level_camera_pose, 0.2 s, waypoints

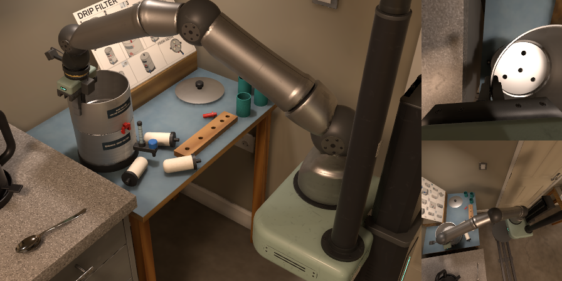R -372 810 1183, -12 99 7, 44 -1 90, 4. Base. Camera 1809, -1 61 79, 100 1 0
R407703546488599507544499590004 B500500500

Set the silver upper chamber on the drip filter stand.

R407703546488599507544499590021
